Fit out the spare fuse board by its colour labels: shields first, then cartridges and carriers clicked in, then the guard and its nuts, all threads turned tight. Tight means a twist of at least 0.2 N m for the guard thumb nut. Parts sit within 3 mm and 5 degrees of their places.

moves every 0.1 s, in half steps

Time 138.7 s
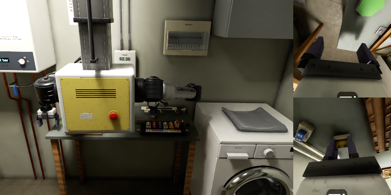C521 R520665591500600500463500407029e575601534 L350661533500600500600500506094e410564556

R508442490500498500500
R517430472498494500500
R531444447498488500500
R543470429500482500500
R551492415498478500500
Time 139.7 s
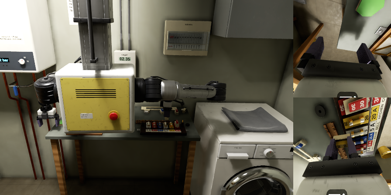C521 R542652555500600500493500400029e599587503 L350661533500600500600500506094e410564556

R543506427498482500500
R529514450500488500500
R517516472500492500500
hold
hold
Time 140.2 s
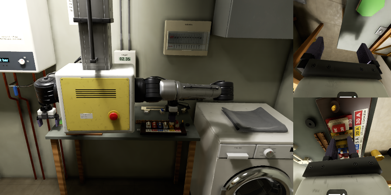C521 R548654546500600500501500400029e603583491 L350661533500600500600500506094e410564556

hold
hold
R498502500
R498504502
R498508502
R500510500
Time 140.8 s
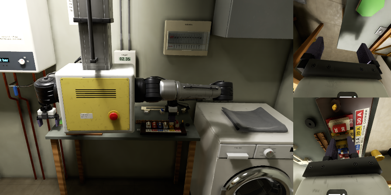C521 R547656546500600500501500400029e602583492 L350661533500600500600500506094e410564556

R500512500
R500512500
R500508500
hold
hold
R500506500
